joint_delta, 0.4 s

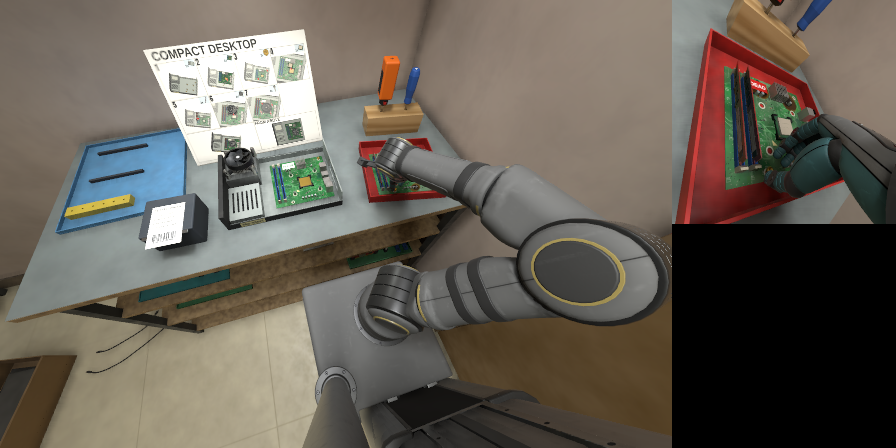R joints -49 -30 -56 139 -71 54 89, 365 -144 32, 0 0 -100, 58 -82 0, 16, tips 13 25 104, 18 54 105, 3 53 105. Torso joints 379. Base. Camera 3 140 535, 48 -14 -86, -28 -96 0

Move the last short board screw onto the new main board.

R499517487511489475519501t500499500i500500500
